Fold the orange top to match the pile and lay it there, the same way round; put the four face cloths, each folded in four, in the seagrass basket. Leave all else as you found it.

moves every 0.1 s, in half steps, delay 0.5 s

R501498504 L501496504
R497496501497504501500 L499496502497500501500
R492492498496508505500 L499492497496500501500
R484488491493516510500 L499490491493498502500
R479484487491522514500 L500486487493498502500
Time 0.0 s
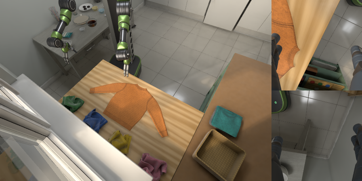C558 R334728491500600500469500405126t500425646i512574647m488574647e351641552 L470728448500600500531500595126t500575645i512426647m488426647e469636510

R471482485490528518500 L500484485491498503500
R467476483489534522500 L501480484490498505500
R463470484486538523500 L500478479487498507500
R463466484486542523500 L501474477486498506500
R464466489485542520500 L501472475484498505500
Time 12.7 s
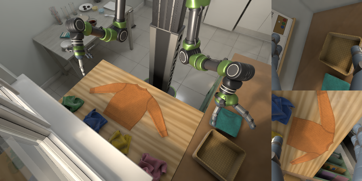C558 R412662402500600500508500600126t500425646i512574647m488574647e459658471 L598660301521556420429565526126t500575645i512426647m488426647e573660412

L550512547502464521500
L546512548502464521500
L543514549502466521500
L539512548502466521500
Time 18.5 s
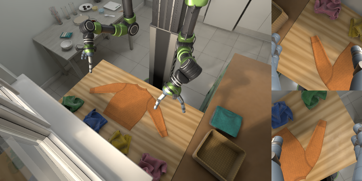C558 R404675417461589477450501587126t500425646i512574647m488574647e479662493 L532675330494586450401501513126t500575645i512426647m488426647e568661433

hold
hold
hold
R501500503
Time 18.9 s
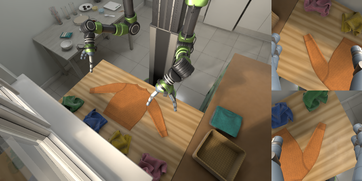C558 R404675418458587473446500584126t500425646i512574647m488574647e481661495 L523675334489586451402500522126t500575645i512426647m488426647e568661434

R501506503e502508501 L501506503e499508497
R501520503e502522501 L501520503e499522497
R501538503e502538501 L501538503e499540497
R501554503e503550503 L501554503e500550500
R501564503e505554504 L499564502e499554502
R502564501e505554504 L499564502500502500500e499554502
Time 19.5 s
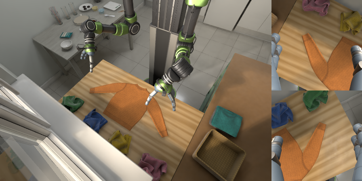C558 R404675418458587473446500584126t500425646i512574647m488574647e481661495 L522676334489586451402500522126t500575645i512426647m488426647e568661434

R502560501e503554503 L502558501e500554500
R502554501e502554501 L502552501e499554497
R501550503e500554500 L502550501e499554497
R501550503e500554500 L501550503e501554498
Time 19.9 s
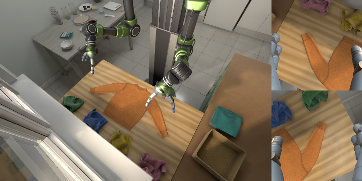C558 R404682418458587473446500584126t500425646i512574647m488574647e481666495 L522682334489586451402500522126t500575645i512426647m488426647e568666434

R499552502e500554500 L501552503e500554500
R499552502e500554500 L501552503e500554500
R499548502e500554500 L501548503e499554497
R501538503e497554497 L501540503e498554493
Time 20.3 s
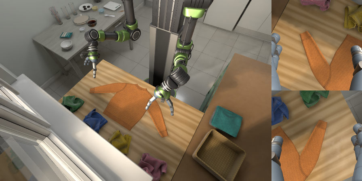C558 R404693418458587473446500584126t500425646i512574647m488574647e482675495 L522692334489586451403500523126t500575645i512426647m488426647e569675434

R502524501e497540497 L502524501e498540493
hold
hold
R501500503
